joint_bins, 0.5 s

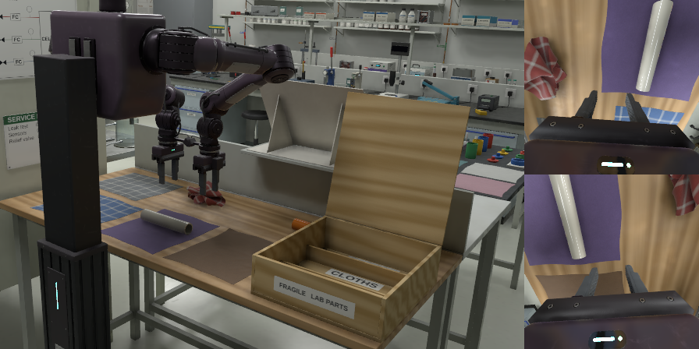R joints 86 25 -121 109 -60 -14 81, 357 -88 982, 0 -1 -100, 100 0 0, 50. L joints 76 30 -110 108 -68 -20 77, 356 95 982, 0 0 -100, -100 0 0, 52. Torso joints 941. Base. Camera -988 -1220 1544, 79 54 -28, 58 -82 4

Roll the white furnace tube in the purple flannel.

128 126 129 127 127 128 130 115 128 130 128 129 129 128 126 120 128 127 137 128
